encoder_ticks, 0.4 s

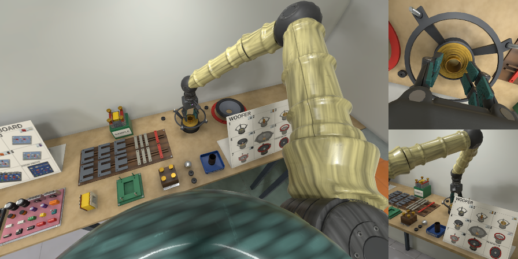R joints 107 31 37 93 -74 -46 48, 780 -229 102, 1 0 -100, -2 100 0, 55. Torso joints 785. Base. Head -19 52. Camera 122 -26 847, 58 -20 -79, -33 -94 0
3263,2400,2467,3108,1209,1523,2591,55,785,0,0,2048,1830,2640

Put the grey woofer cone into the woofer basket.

3334,2450,2477,3135,1246,1462,2542,52,785,0,0,2048,1830,2640
